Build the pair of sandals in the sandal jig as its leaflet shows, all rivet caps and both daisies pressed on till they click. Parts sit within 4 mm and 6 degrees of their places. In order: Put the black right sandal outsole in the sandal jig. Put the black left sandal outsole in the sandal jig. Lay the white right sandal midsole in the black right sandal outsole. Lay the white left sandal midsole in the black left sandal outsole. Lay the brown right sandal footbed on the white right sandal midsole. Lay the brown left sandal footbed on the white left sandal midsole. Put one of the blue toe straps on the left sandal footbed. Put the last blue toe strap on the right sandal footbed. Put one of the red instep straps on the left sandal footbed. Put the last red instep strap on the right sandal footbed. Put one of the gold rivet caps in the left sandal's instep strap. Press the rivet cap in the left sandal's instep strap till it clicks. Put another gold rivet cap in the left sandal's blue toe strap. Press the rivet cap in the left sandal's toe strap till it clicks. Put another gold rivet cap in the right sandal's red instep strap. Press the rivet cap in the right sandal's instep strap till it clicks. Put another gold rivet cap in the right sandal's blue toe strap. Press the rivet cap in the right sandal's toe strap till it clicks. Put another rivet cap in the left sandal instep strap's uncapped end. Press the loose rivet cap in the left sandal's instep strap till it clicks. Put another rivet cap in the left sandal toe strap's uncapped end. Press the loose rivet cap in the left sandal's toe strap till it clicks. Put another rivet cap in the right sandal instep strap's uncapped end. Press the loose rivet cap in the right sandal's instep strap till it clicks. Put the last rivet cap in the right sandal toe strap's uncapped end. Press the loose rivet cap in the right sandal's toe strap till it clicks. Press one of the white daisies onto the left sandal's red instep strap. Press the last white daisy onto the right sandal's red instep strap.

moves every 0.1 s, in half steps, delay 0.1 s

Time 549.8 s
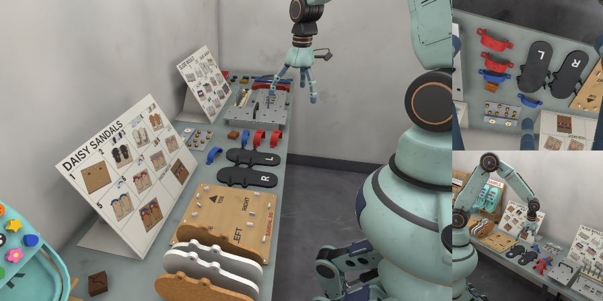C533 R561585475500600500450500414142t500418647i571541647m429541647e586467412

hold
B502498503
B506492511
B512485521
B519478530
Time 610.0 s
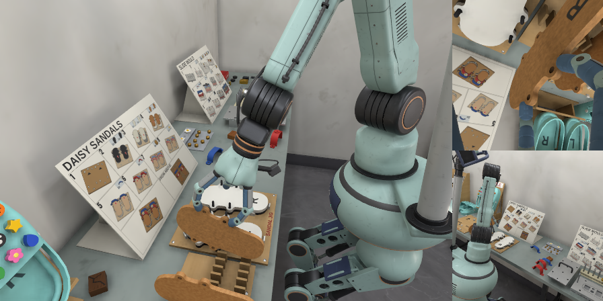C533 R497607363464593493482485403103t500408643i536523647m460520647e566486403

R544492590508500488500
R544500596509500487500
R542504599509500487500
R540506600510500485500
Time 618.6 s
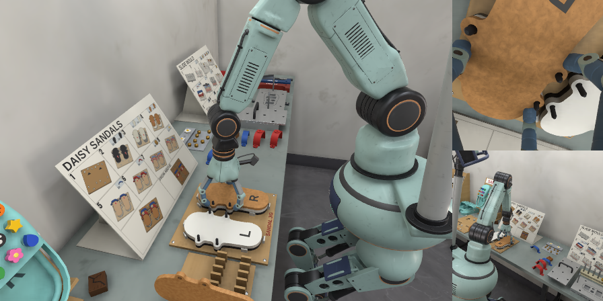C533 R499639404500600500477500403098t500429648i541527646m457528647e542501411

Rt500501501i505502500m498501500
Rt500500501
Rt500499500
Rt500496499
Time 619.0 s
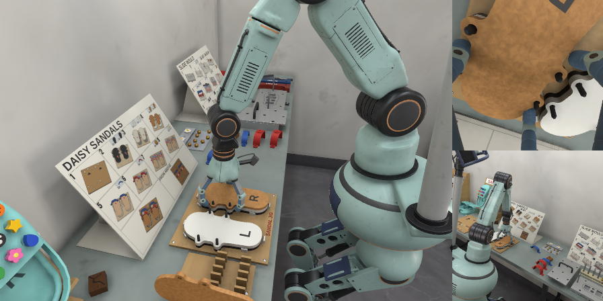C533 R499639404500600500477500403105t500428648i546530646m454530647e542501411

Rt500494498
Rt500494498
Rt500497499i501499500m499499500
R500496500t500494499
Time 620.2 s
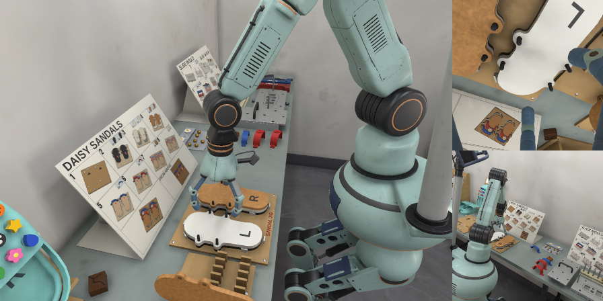C533 R495623381495599491477490403118t500410643i548528646m452528647e551494406

R484466402485500505500t500501500
R485466400485500505500
R486466403485500505500t500501500
R484466402484500507500
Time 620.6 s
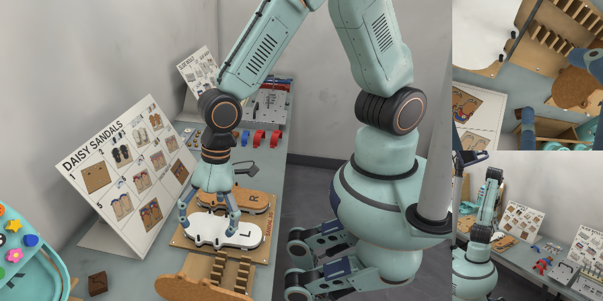C533 R491616359491598481478479405117t500411643i548528646m452528647e553494401

R483468401485500508500
R486476406486500507500
R489496427489500504500
R492514454492500503500
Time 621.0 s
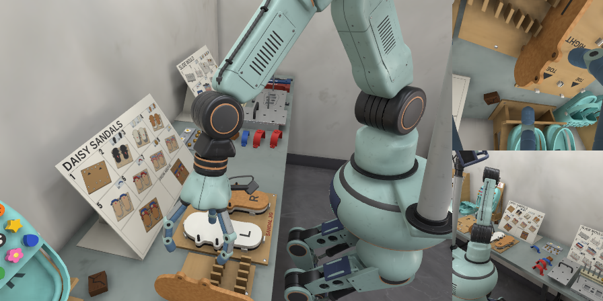C533 R488610338486595472479469407117t500412644i548528646m452528647e553495395

R496514480
R500504494
hold
hold
R497518500500498500500t500499500
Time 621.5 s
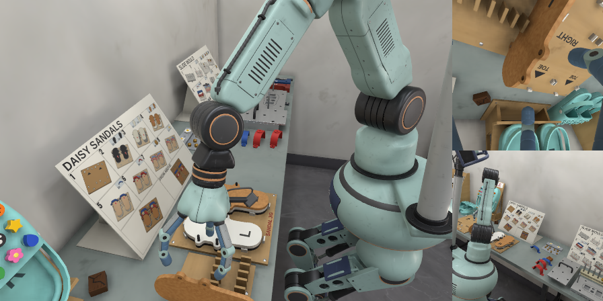C533 R487612334485594469479467408117t500412644i548528646m452528647e551497392

R494534500
R494538500t500499500
R497534500t500498499
R500526500
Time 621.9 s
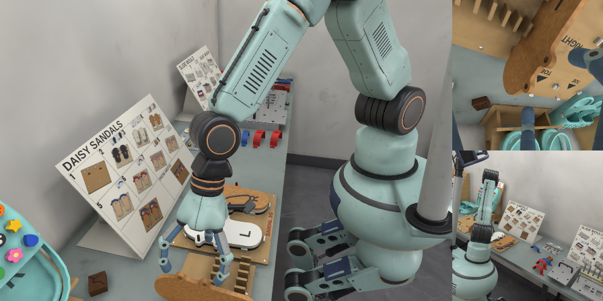C533 R486617334485594469480467408118t500410644i548528646m452528647e548499390

R499518502
hold
R500502500
hold
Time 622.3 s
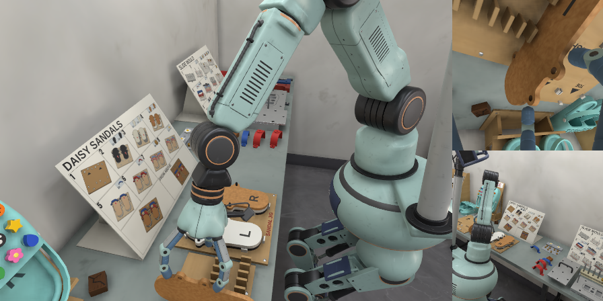C533 R486622334485594469480467408119t500409643i548528646m452528647e546501389

hold
Ri493495500m508495500
Ri492495500
Rm508495500
Ri494496500m507495500
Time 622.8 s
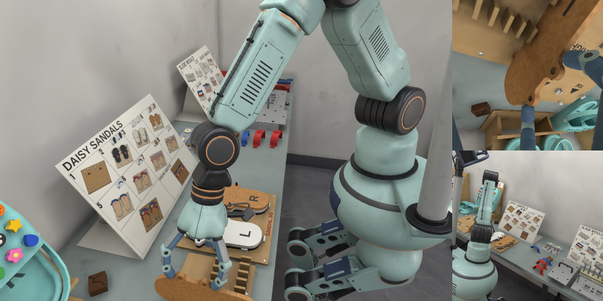C533 R486622334485594469480467408110t500409643i542524646m458525647e546501389

Ri494496500m507496500
Ri494497500m507496500
Rt500499500i494497500m508497499
Ri493498500m509497499
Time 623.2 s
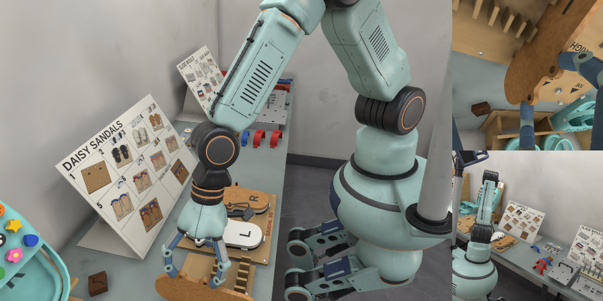C533 R486621334485594469480467408104t500409643i539521646m461521647e546501389

Ri492499500m510498499
Ri491500500m511499499
Ri490500499m511500498
Ri489500499m512501499
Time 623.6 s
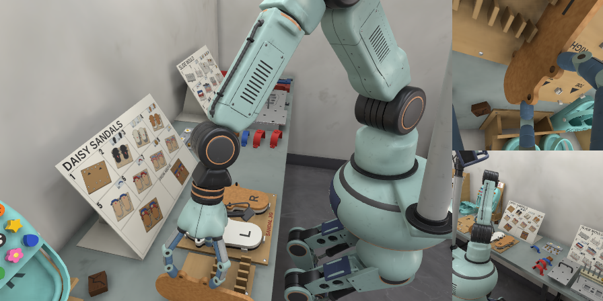C533 R486621334485594469480467408104t500408643i538522647m462521647e546501389

R500498500
R500480500
R500460500
R502446501
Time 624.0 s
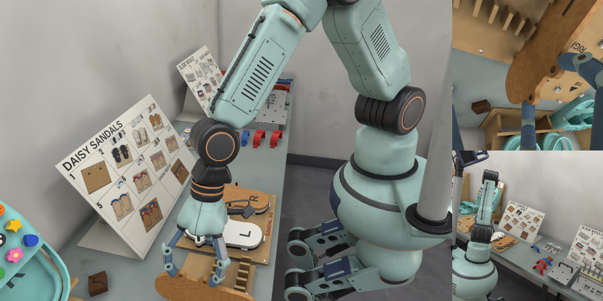C533 R486618334485594469480467408104t500408643i538523647m463523647e546500390

R502442510
R507454541501500498500
R514470576505500497500
R520484594507500495500
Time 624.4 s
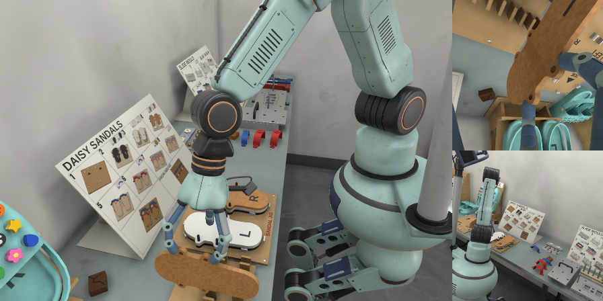C533 R487608340485594470480468408104t500408643i538523647m463523647e553495395

R522494600508500497500
R522498603508500497500
R521500605510500495500
R521500605510500495500
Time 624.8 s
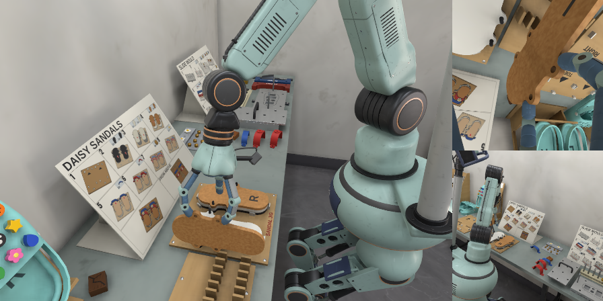C533 R492606362488596475479473406104t500408643i538523647m463523647e559489404

R522500603510500495500
R522500603510500495500
R520500602511500496500
R521500605511500496500
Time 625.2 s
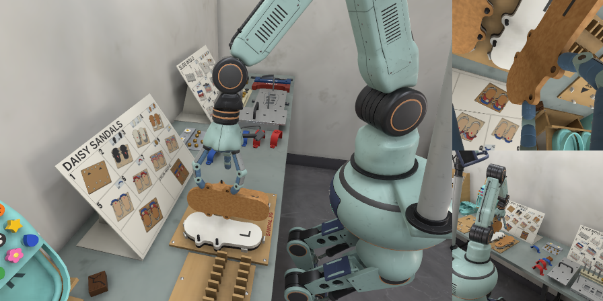C533 R497606385491598481479479405104t500408643i538523647m463523647e565486411

R521500605510500495500
R522500606510500495500
R522500603511500496500
R521498605511502496500
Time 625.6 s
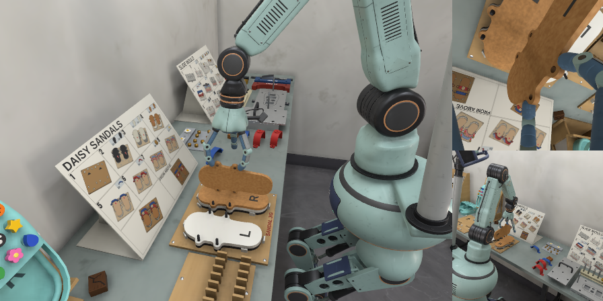C533 R503606408494599487478485404104t500408643i538523647m463523647e570484416

R520500602510502495500
R520500602510500495500
R521500608510500495500
R521506608511500496500
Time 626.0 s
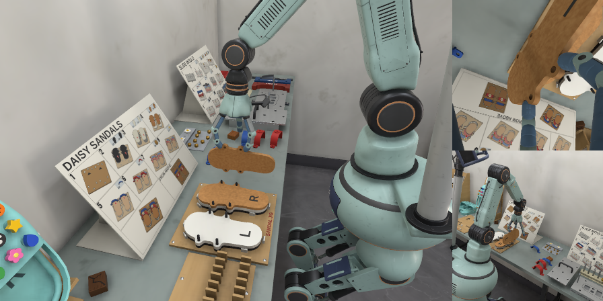C533 R508605431497600492477492403104t500408643i538523647m463523647e572484419

R520514602511500496500
R518530589508500497500
R512546571507500498500
R508558546
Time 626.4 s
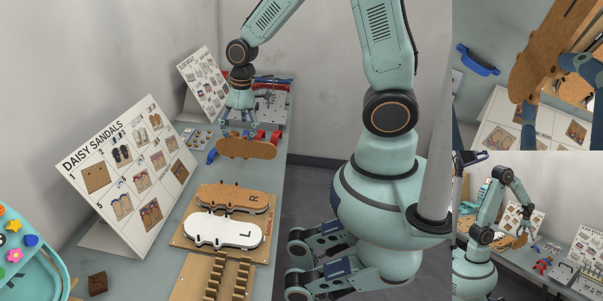C533 R512610451499600497477497403104t500408643i538523647m463523647e569485424

R503558518504500498500
R498550493
R494540476
R492532464
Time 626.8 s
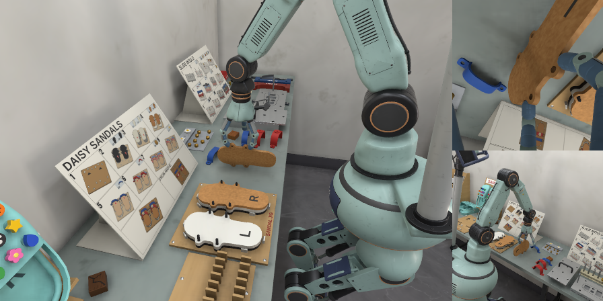C533 R513621454500600499477499403105t500408643i539523647m463524647e561490428

R491538458i493498500m506498500
R488544458m506495499
R489540461m507497499
R493542465i493499499
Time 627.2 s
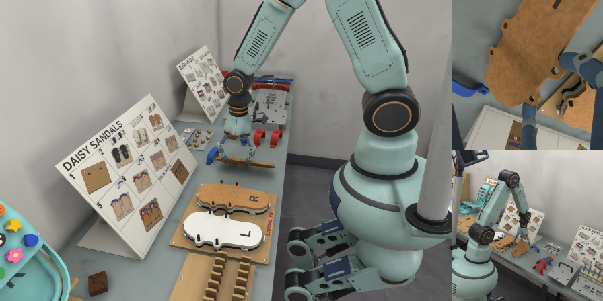C533 R510629445500600500477500403105t500408643i539523648m462523647e555493427

R495546472m507500499
R495548478499500502500
R497544485
R498536490497500500500
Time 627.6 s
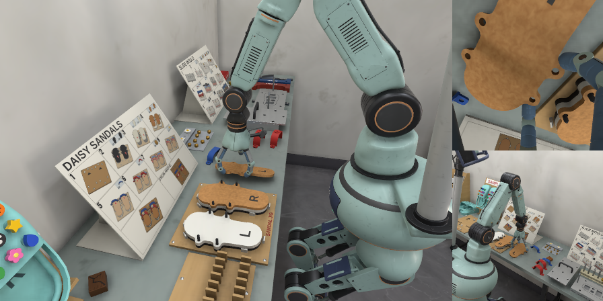C533 R509639439500600500477500403105t500408643i539523648m463523647e548498427

R498524496496500502500
R500520500496500502500
R500520500496500502500
hold
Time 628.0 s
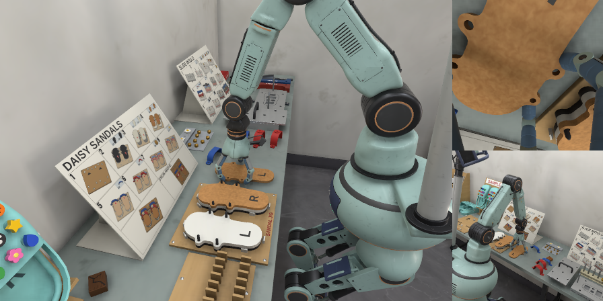C533 R509645438499600497477497403105t500408643i539523647m463524647e543502429

R500506500
R500506500500500500500i496500500
hold
hold
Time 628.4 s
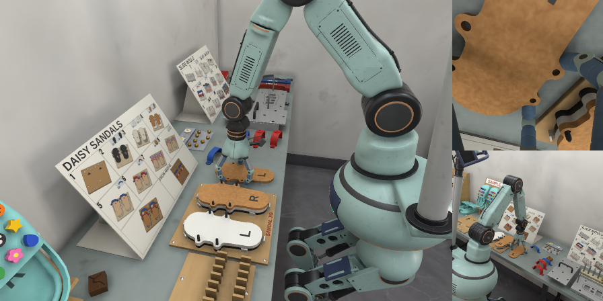C533 R509645438499600496477495403105t500408643i539523647m463523647e542503429

Rm505500500
R500500500500500500500i495500500
Ri497500500
hold
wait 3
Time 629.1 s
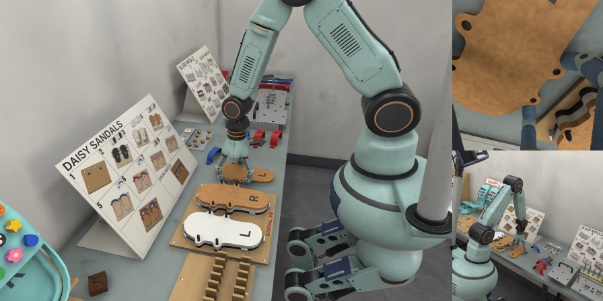C533 R509645438499600495477495403106t500408643i540523647m463524647e542503429

R502500501503500500500
hold
hold
hold
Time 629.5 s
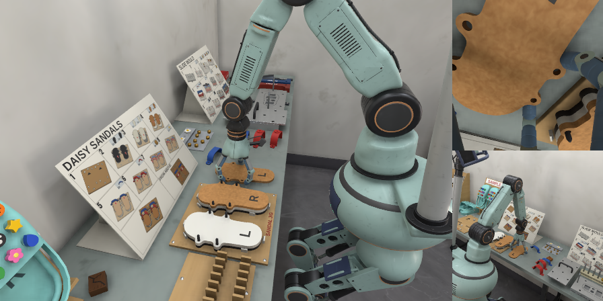C533 R509645438499600497477496403106t500408643i540523647m463524647e542503429

Rt500515504i500500499m500498499
hold
hold
Rt500513501m500499500
Rt500514500
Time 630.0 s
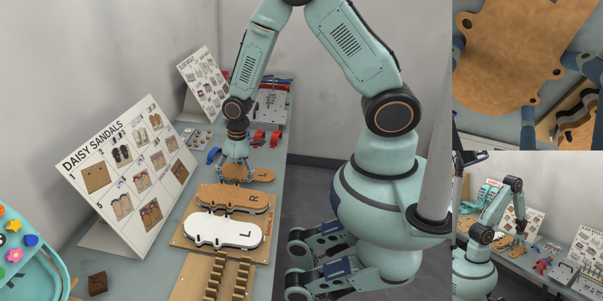C533 R509645438499600497477497403097t500421646i541523646m462523647e542503429

Rt500515500
Rt500508501i495497500m506496499
Rt500509501i489493499m512492497
Rt500510502i488492499m514490497
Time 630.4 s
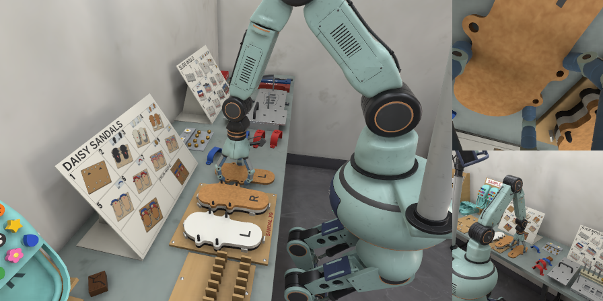C533 R509645438499600497477497403092t500431646i541525646m462524647e542503429

R500498500m513491497
R500492500i490494499m510493498
R500486500
R501480498
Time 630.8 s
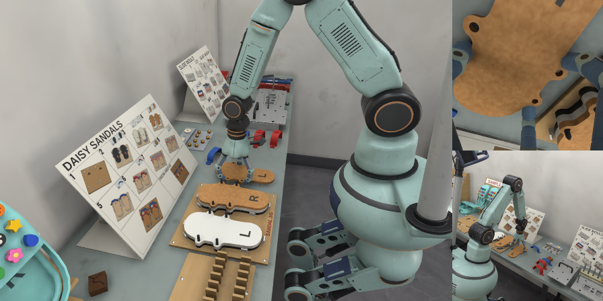C533 R509644438499600497477497403090t500431646i540524646m462523646e543502429

R500470494t500509501i490496498m511494498
R494452476
R487438454
R479446426
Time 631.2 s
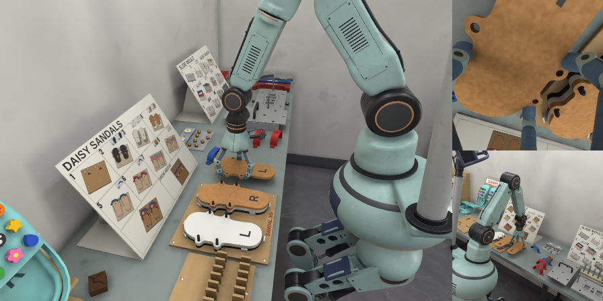C533 R508636435499600497477497403090t500432646i540524646m463524646e548498426

R475466407
R472482397i489496499m511494498
R471490396498502499500
R471494396
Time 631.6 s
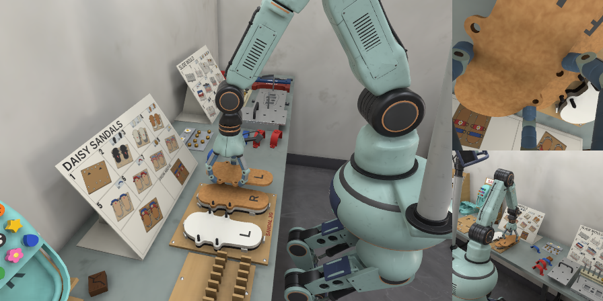C533 R502629414499600497477497403090t500432646i540525646m463524646e552494417

R469494395500500500500
R472494394i488497498m511494498
R472496394
R473500400498500499500
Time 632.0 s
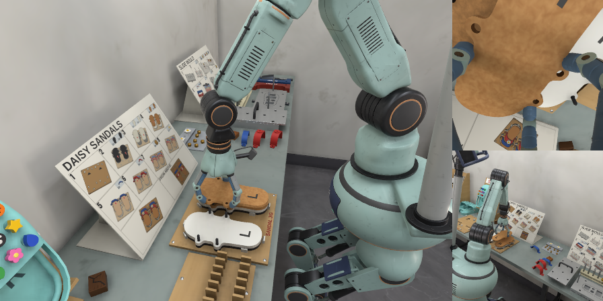C533 R495627392500600498476498403090t500433646i539526646m462525646e548496408

R473506406t500507501i489495498m512495498
R482518432
R489526461
R496520483
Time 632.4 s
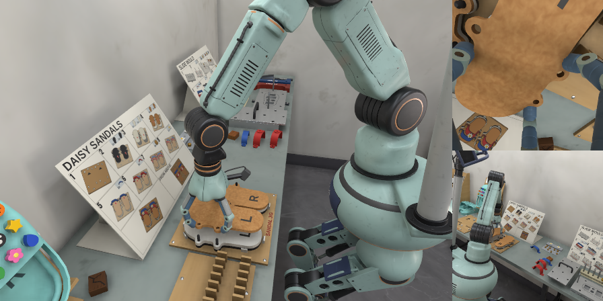C533 R490630374501600499476499403090t500433646i539526646m462525646e543501399

R498508496
hold
hold
hold
R502506501
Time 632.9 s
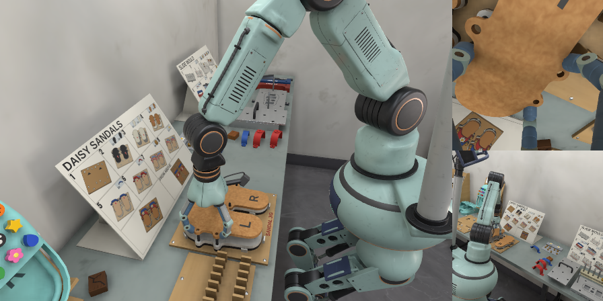C533 R490632373500600498476498403090t500433646i539526646m463525646e541503397

R500510503500502500500
R500512503
R502512501
R500512500
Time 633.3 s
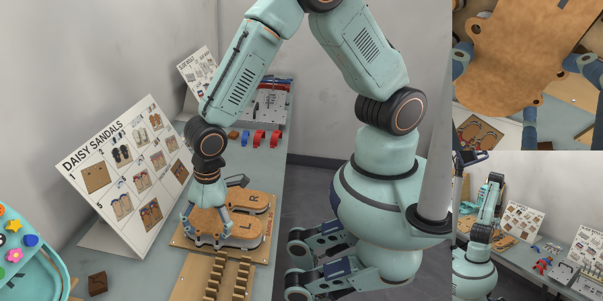C533 R490634373500600498475498403090t500433646i539526646m463525646e540504397

R500510500
R500510500
R500512500
R500514500
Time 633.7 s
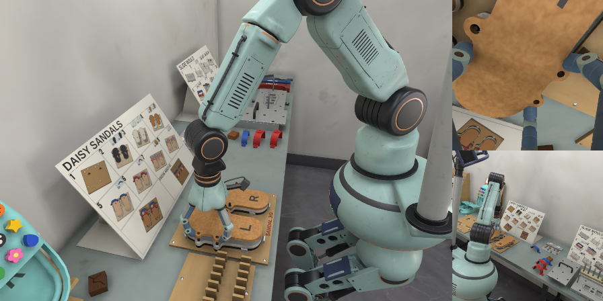C533 R490636373500600498475498403091t500433646i539526646m463526646e539505397

R500512500
R500510500
R500508500
hold
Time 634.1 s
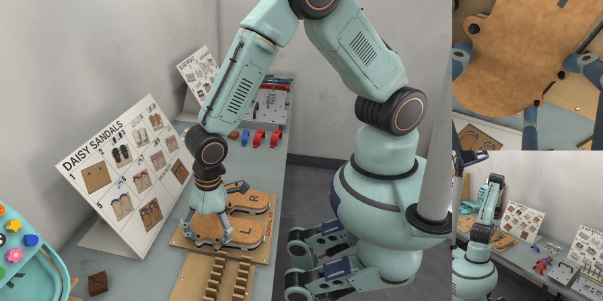C533 R490638373500600498475498403091t500432646i539526646m463526646e538506396

hold
Rt500505501i494497499m507496499
Rt500502501i505503500m495503500
hold
Rt500503502i505503500m495503500
Ri505503500m494502500
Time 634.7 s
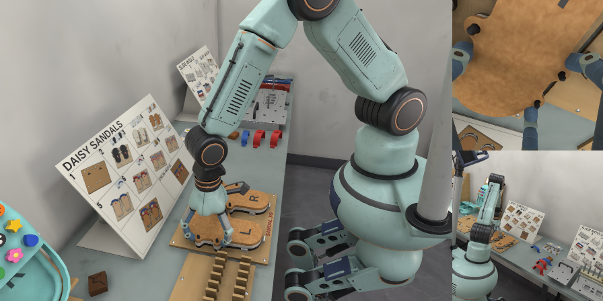C533 R490639373500600498475498403096t500432647i542528646m460528646e538507396

Ri503501500m495502500
Rt500500501m497501500
Rt500498500
Rt500495499i499500500
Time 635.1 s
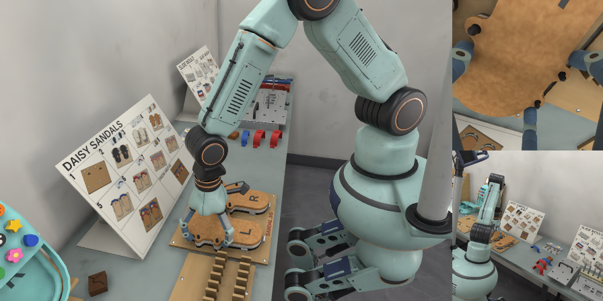C533 R490639373500600498475498403103t500432648i546530646m455531646e538507396

Rt500493498
Ri500499500
Rt500498500i501499500m498499500
Rt500501501i502498500m498498500
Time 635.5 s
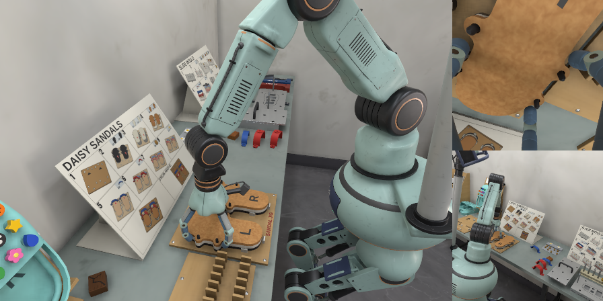C533 R490639373500600498475498403107t500425646i546530646m455531646e538507396

R500496500t500495500m497498500
R500478506
R501462517t500493499
R500464552500504500500t500493498
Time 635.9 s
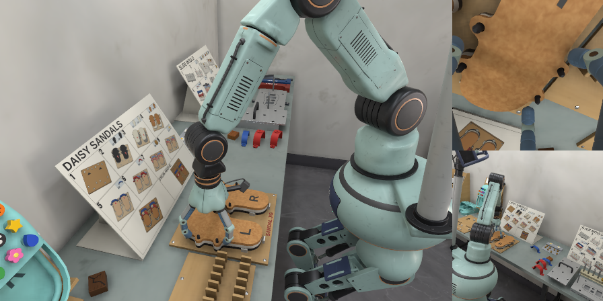C533 R490636374500600498475498403111t500420646i548528646m452528647e539505397

R498476588500506500500t500493498
R498486607500506500500t500493497
R500492611501506498500t500495498
R500494608501508498500
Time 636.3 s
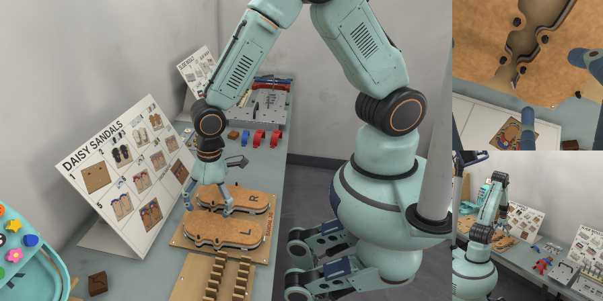C533 R490631393500600497471497404117t500412644i548528646m452528646e543500406

R500496611503508500500t500499500
R499496612503506500500t500501500
R500496611503506500500
R500496611503508500500t500501500
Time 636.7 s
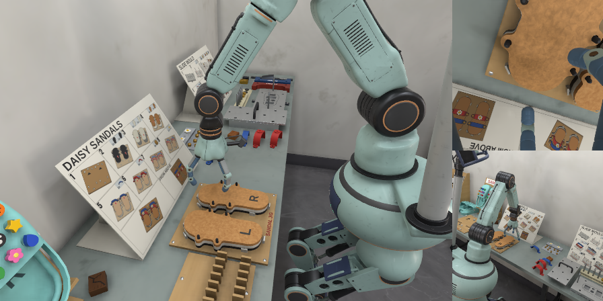C533 R491630418500600498466498406118t500411643i548528646m452528646e544499416

R500496611503508500500
R500496611503508500500
R500496611503506500500
R498496609503506500500
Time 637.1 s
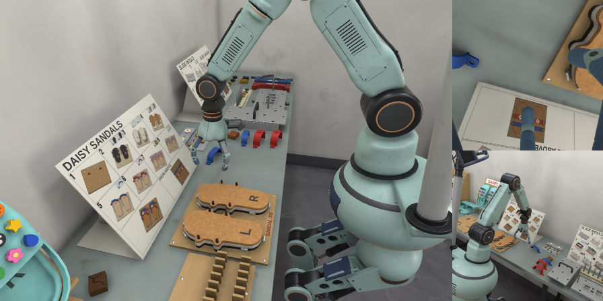C533 R491629442500600498461498408117t500411643i548528646m452528646e545500426

R498498609503508500500
R501502606503508500500
R499506602502506501500
R500518577502504501500
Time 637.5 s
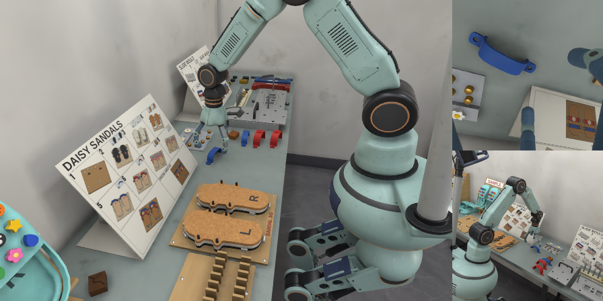C533 R491629466500600499456499410117t500411643i548528646m452528646e545503436

R499526547
R499520520503502500500
hold
hold
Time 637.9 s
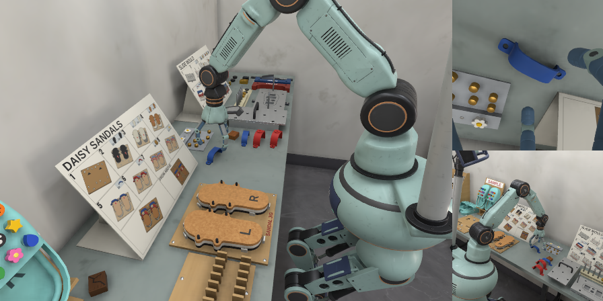C533 R491633475500600499455499411117t500411643i548528646m452528646e542507442

hold
Rt500509503i491495500m509494500
Rt500520506i485491500m516490500
Rt500520506i485491500m516491500
Rt500517503i490494500m511494500
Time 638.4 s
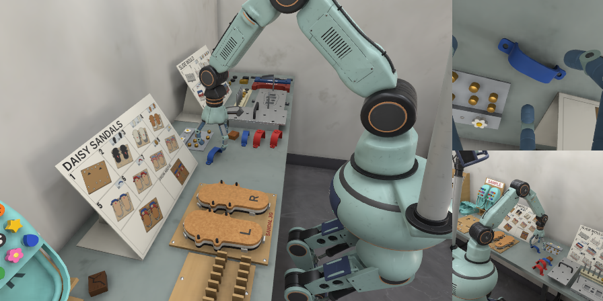C533 R491633475500600500455500411101t500419646i541524646m458524647e542507442

Rt500513501
Rt500512500
Rt500513499
Rt500513497
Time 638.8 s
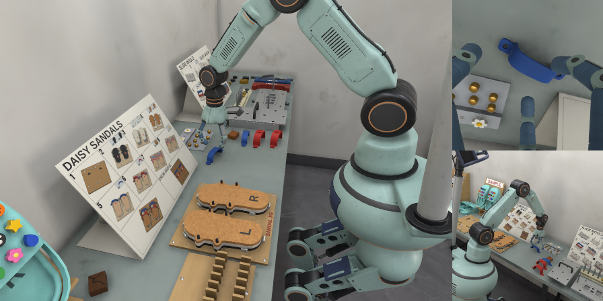C533 R491633475500600500455500411073t500440649i532519646m469518647e542507442

hold
Rt500505498
hold
hold
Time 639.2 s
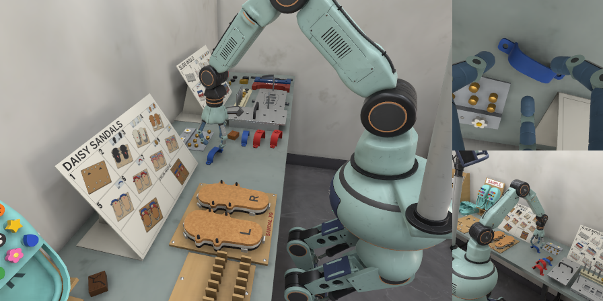C533 R491633475500600500455500411063t500453646i531518646m469518647e542507442

R500514500
R500526500
R500526500
R500520500
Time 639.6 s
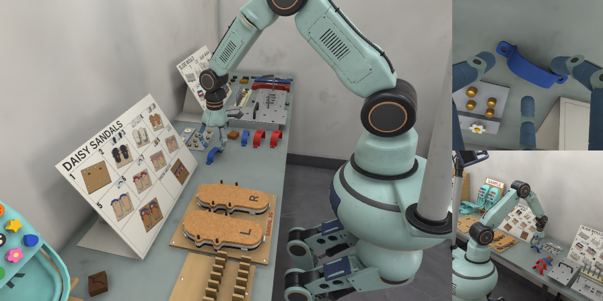C533 R491636475500600500455500411063t500453646i531518646m469518647e541509443

R500516500
R500514500
R500508500
hold
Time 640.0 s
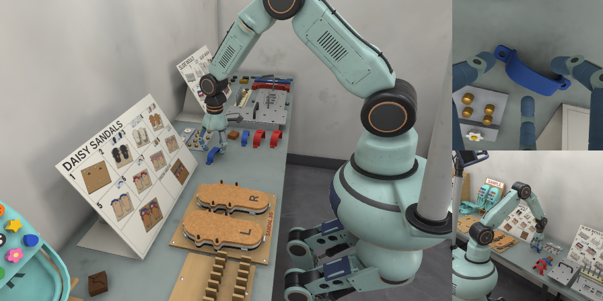C533 R491640475500600500455500411063t500453646i531518646m469518647e539511444

hold
Ri497498501m503498501
hold
Ri497498501m503498501
Ri497498501m504498501
